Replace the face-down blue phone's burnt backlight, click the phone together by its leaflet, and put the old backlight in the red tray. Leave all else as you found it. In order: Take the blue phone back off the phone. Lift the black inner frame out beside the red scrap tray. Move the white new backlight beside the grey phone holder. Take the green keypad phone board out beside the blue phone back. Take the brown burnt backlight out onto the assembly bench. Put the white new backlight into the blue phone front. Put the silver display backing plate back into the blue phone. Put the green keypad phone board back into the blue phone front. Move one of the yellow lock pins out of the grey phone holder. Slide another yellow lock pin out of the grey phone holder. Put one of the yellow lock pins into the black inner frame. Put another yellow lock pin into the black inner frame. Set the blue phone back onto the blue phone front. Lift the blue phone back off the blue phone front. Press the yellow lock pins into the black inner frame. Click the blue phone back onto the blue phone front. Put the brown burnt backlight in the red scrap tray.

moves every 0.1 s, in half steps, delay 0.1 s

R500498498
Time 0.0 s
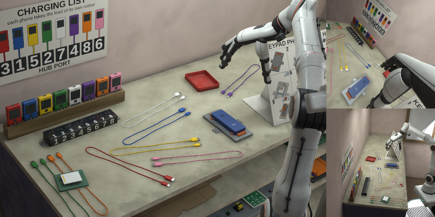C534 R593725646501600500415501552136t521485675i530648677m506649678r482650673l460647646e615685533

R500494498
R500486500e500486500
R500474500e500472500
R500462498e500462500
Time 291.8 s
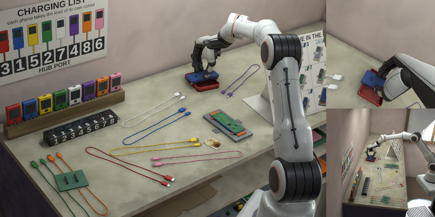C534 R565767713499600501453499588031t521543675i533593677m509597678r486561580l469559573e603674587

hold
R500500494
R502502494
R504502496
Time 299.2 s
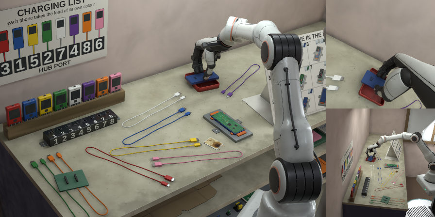C534 R565769712499600502456498590031t521542675i533592677m509596677r486561580l469559573e602674587

R502550496
R502556496
R502558496
R502560494
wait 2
R502548496
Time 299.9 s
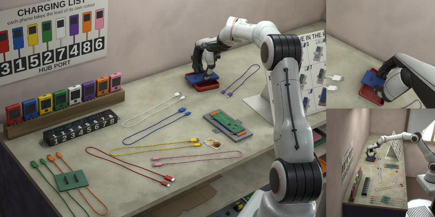C534 R565769712499600502456497590031t521542675i533592677m509596677r486561580l469559573e602674587

R502538496
R502526496
R502514494
R502506496
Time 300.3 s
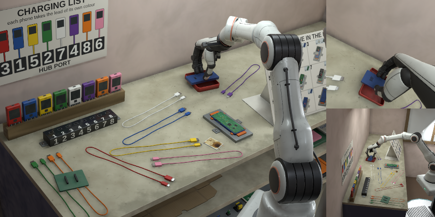C534 R565769712499600502456498590031t521542675i533592677m509596677r486561580l469559573e602674587

R500498496
R500496496
hold
hold
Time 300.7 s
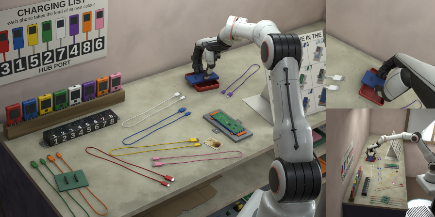C534 R565769712499600501456499590031t521543675i533592677m509597678r486561580l469559573e603674587

hold
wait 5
R502494498
R500490498
R500488496
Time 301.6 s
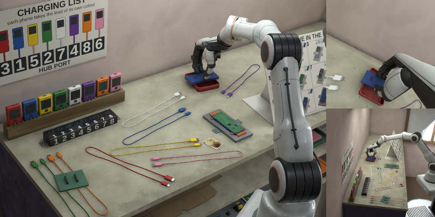C534 R565768712499600501456499590031t521543675i533592677m509597678r486561580l469559573e603674587

R500488496
hold
hold
hold
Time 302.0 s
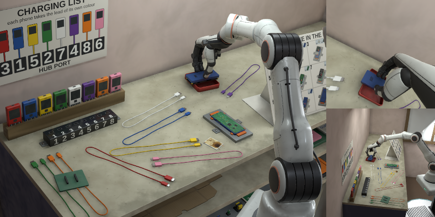C534 R565767712499600501456498590031t521543675i533592677m509597678r486561580l469559573e603673586

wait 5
R500500496
R500504496
R500504498
R500502498
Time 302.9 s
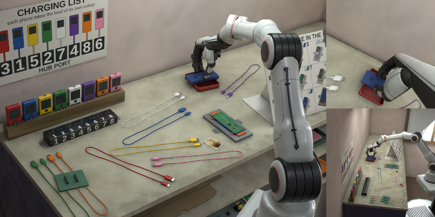C534 R565768712499600501456499590031t521543675i533592677m509597678r486561580l469559573e603673586

R500500498
R502502498
R502500498
hold
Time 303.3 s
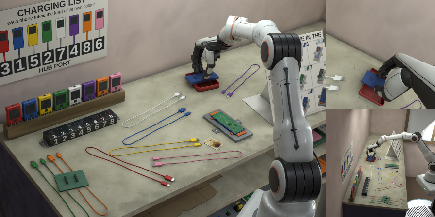C534 R565769712499600501456499590031t521543675i533592677m509597678r486561580l469559573e603674587

hold
R501498492
R505498486
R509496481
R511496481
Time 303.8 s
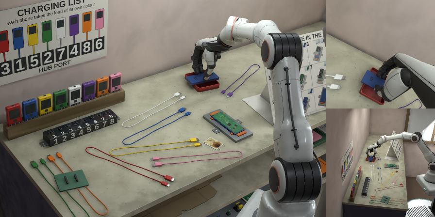C534 R566769711499600501456498590031t521543675i533592677m509597678r486561580l469559573e603673586

R512498477
R512498473
R514496471
R514498473498500498500
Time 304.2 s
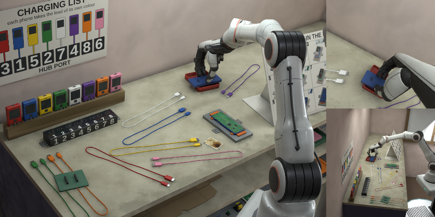C534 R568769706499600502456498590031t521543675i533592677m509597678r486561580l469559573e604669582

R512498477
R511498479
R509496481
R507498485
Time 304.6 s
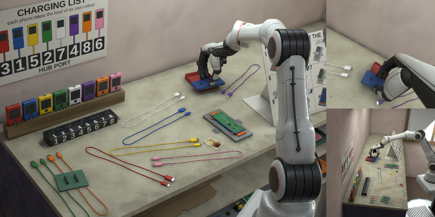C534 R571769702499600501456499590031t521543675i533592677m509597678r486561580l469559573e605666579

hold
R502498496
hold
hold
hold
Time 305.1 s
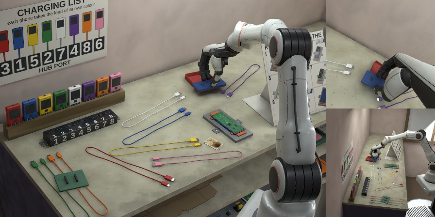C534 R572769700500600501456499590031t521543675i533592677m509597678r486561580l469559573e606665577

hold
R500498496504500504500
R502496494508500505500
R504496494508500503500
R504498494508502503500
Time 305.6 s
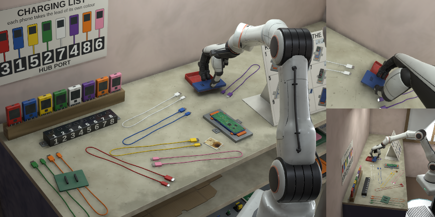C534 R571769700497600503456496590031t521543675i533592677m509597678r486561580l469559573e606664576

R502498496508502505500
R502498494506500504500
R502500496504500502500
R502500498
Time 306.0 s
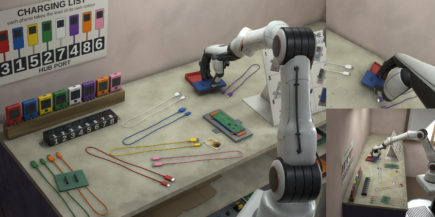C534 R572769699495599509456490589031t521543675i533592677m509597678r486561580l469559573e607662574

R502502498
R500504498
R500508498
R500514498
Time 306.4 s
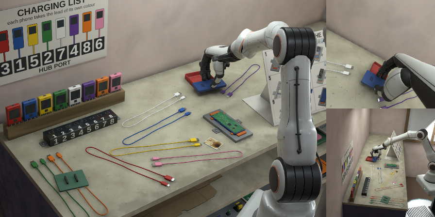C534 R572769699494599510457488589031t521542675i533592677m509597678r486561580l469559573e607662574

R500520498
R500526498
R500530498
R500536498
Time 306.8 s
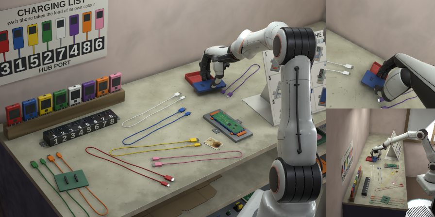C534 R572769699494599511457488589031t521542675i533592677m509596677r486561580l469559573e607662574

R500542498t501508499i500499500m499495499
R500548498t502510498i500498500
R500552498
R500556498t502512497m499494498
